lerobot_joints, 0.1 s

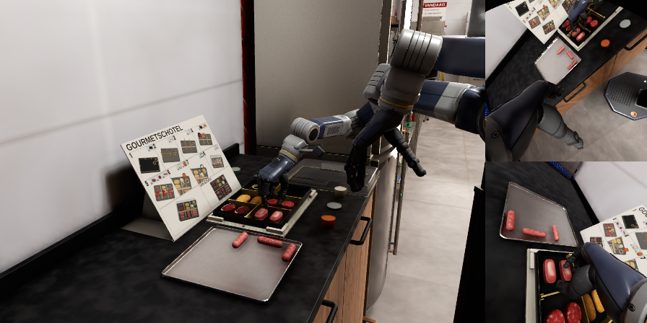R joints 70 58 -96 109 48 -55 15, 477 -185 62, 6 4 -100, 89 45 7, 17, tips 15 24 124, 15 68 125, 7 43 74, -10 41 66, -21 39 59. L joints -61 97 58 125 -100 -114 -100, 303 185 272, -30 22 -93, -76 53 37, 96, tips 15 12 123, 21 -106 124, 4 -106 125, -13 -107 122, -28 -104 102. Torso joints 671. Base. Camera 624 888 549, -5 -95 -31, -100 7 -3
{"right_j1.pos": 70.1, "right_j2.pos": 58.1, "right_j3.pos": -96.1, "right_j4.pos": 109.1, "right_j5.pos": 48.0, "right_j6.pos": -55.0, "right_j7.pos": 15.4, "right_grip.pos": 18, "right_thumb_x.pos": 15.3, "right_thumb_y.pos": 23.9, "right_thumb_z.pos": 124.1, "right_index_x.pos": 14.9, "right_index_y.pos": 68.2, "right_index_z.pos": 125.4, "right_middle_x.pos": 6.5, "right_middle_y.pos": 43.4, "right_middle_z.pos": 74.0, "right_ring_x.pos": -10.2, "right_ring_y.pos": 40.8, "right_ring_z.pos": 65.7, "right_little_x.pos": -21.2, "right_little_y.pos": 39.2, "right_little_z.pos": 59.1, "left_j1.pos": -61.1, "left_j2.pos": 97.4, "left_j3.pos": 58.2, "left_j4.pos": 125.1, "left_j5.pos": -99.6, "left_j6.pos": -113.7, "left_j7.pos": -99.8, "left_grip.pos": 100, "left_thumb_x.pos": 15.1, "left_thumb_y.pos": 12.0, "left_thumb_z.pos": 123.1, "left_index_x.pos": 21.1, "left_index_y.pos": -105.7, "left_index_z.pos": 124.2, "left_middle_x.pos": 4.0, "left_middle_y.pos": -106.2, "left_middle_z.pos": 125.3, "left_ring_x.pos": -12.5, "left_ring_y.pos": -106.9, "left_ring_z.pos": 121.5, "left_little_x.pos": -28.1, "left_little_y.pos": -104.4, "left_little_z.pos": 102.2, "t1.pos": 670.5, "forward.pos": 0.0, "left.pos": 0.0, "turn_left.pos": 0.0}

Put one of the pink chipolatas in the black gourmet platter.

{"right_j1.pos": 60.0, "right_j2.pos": 50.5, "right_j3.pos": -92.0, "right_j4.pos": 108.9, "right_j5.pos": 26.7, "right_j6.pos": -64.7, "right_j7.pos": 37.1, "right_grip.pos": 15, "right_thumb_x.pos": 15.2, "right_thumb_y.pos": 25.2, "right_thumb_z.pos": 124.0, "right_index_x.pos": 14.9, "right_index_y.pos": 67.2, "right_index_z.pos": 125.4, "right_middle_x.pos": 5.5, "right_middle_y.pos": 43.4, "right_middle_z.pos": 74.0, "right_ring_x.pos": -10.3, "right_ring_y.pos": 40.7, "right_ring_z.pos": 65.8, "right_little_x.pos": -21.0, "right_little_y.pos": 39.3, "right_little_z.pos": 59.0, "left_j1.pos": -61.1, "left_j2.pos": 97.4, "left_j3.pos": 58.2, "left_j4.pos": 125.1, "left_j5.pos": -99.6, "left_j6.pos": -113.7, "left_j7.pos": -99.8, "left_grip.pos": 100, "left_thumb_x.pos": 15.1, "left_thumb_y.pos": 12.0, "left_thumb_z.pos": 123.1, "left_index_x.pos": 21.1, "left_index_y.pos": -105.7, "left_index_z.pos": 124.2, "left_middle_x.pos": 4.0, "left_middle_y.pos": -106.2, "left_middle_z.pos": 125.3, "left_ring_x.pos": -12.5, "left_ring_y.pos": -106.9, "left_ring_z.pos": 121.5, "left_little_x.pos": -28.1, "left_little_y.pos": -104.4, "left_little_z.pos": 102.2, "t1.pos": 670.5, "forward.pos": -0.1, "left.pos": -0.2, "turn_left.pos": 0.0}
